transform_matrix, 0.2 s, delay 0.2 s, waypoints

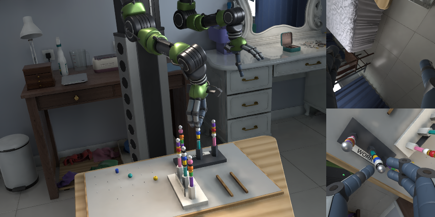R 603 -242 170, 10 -22 -97, 40 -89 24, 19, tips 0 -19 145, 12 18 146, -12 18 147. L 438 224 246, 66 0 -76, -75 6 -65, 126, tips 0 75 145, 12 -74 147, -12 -74 147. Base. Camera 1452 -957 670, -77 52 -37, 59 81 -9
right matrix: 0.912 0.397 0.101 0.603 0.409 -0.886 -0.219 -0.242 0.002 0.241 -0.971 0.170; gripper: 0.019; thumb: 0.000 -0.019 0.145; index: 0.012 0.018 0.146; middle: -0.012 0.018 0.147
left matrix: -0.044 -0.754 0.655 0.438 -0.998 0.056 -0.004 0.224 -0.034 -0.654 -0.756 0.246; gripper: 0.126; thumb: 0.000 0.075 0.145; index: 0.012 -0.074 0.147; middle: -0.012 -0.074 0.147
base: 0.000 0.000 0.000

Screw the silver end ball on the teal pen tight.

right matrix: 0.067 0.973 0.223 0.601 0.998 -0.065 -0.016 -0.244 -0.002 0.223 -0.975 0.171; gripper: 0.020; thumb: 0.000 -0.018 0.145; middle: -0.012 0.018 0.146
left matrix: -0.045 -0.755 0.655 0.437 -0.999 0.053 -0.007 0.224 -0.029 -0.654 -0.756 0.246
